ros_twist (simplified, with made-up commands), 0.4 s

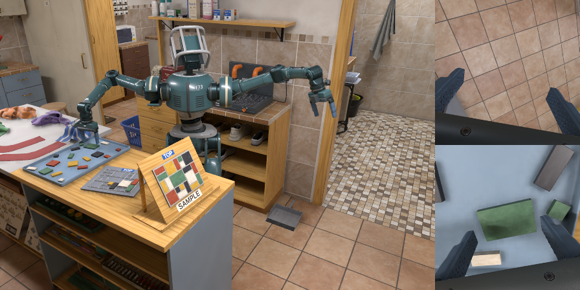R 157 -597 906, 0 1 -100, -29 -96 -1, 85. L 417 693 1183, 13 34 -93, 85 45 28, 110. Base. Camera 1945 214 1756, -90 -2 -44, -3 100 0

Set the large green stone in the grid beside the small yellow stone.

right_twist: {linear: {x: 0.001, y: 0.001, z: -0.046}, angular: {x: -0.01, y: 0.02, z: 0.00}}
right_gripper: {position: 0.085}
left_twist: {linear: {x: 0.000, y: 0.000, z: 0.000}, angular: {x: 0.00, y: 0.00, z: 0.00}}
left_gripper: {position: 0.110}
cmd_vel: {linear: {x: 0.000, y: 0.000}, angular: {z: 0.000}}
